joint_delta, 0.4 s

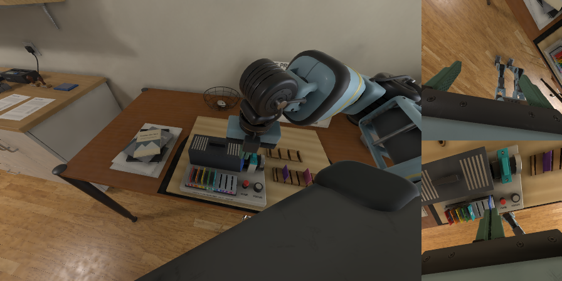R joints 113 53 -73 137 -86 104 -62, 362 -219 203, 9 -6 -99, -58 -82 0, 2. L joints 150 58 -86 107 -61 115 -123, 397 304 400, 0 0 -100, 0 -100 0, 110. Torso joints 420. Base. Head -24 47. Camera 179 -33 522, 62 -28 -73, -41 -91 0

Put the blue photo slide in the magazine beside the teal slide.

R506385409467434450576501 L503498502498502502502500 T498 B500500500
